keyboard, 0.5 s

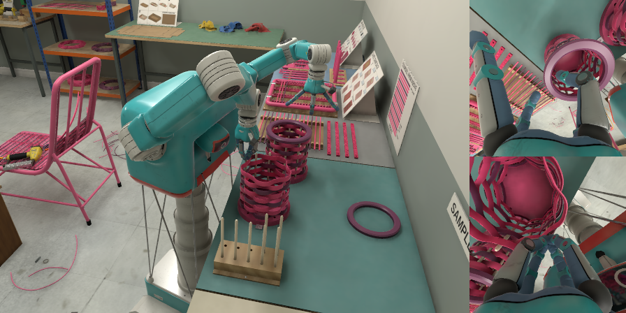R 51 677 1051, 1 100 0, -83 0 56, 0, tips 0 -6 124, 6 0 125, 0 7 125, -6 0 124. L 309 599 1272, 0 100 -1, -21 -1 -98, 39, tips 0 26 123, 95 0 110, 0 -26 123, -95 0 109. Base. Camera 880, 1 54 84, 100 -2 0

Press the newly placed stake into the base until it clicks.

R> f12 thumb 0 4 -3 index -5 0 -3 middle 0 -6 -4 ring 5 0 -3
